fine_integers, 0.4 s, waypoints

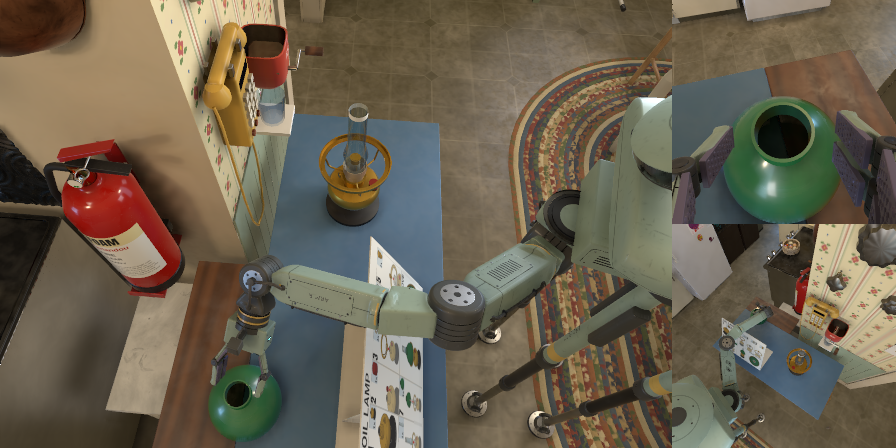R 770 490 137, 0 71 -71, 100 0 0, 80. Base. Camera 518 610 1153, 16 -46 -87, -94 -34 0
77030,48959,13692,-17606,-17586,-7234,7963,0,0,0

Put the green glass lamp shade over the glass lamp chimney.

77017,50710,11905,-17612,-17560,-7285,7961,-17,76,8
